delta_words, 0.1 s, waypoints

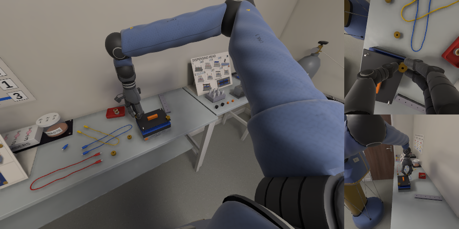R -201 473 533, 0 100 1, -70 -1 71, 13, tips 0 -19 177, 15 15 177, -15 18 178. Base. Camera 592, 0 66 75, 100 0 0

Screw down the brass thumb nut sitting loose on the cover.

R up 1 away 1 cw 5 open 5t500497500i500503500m500503500 B500500500
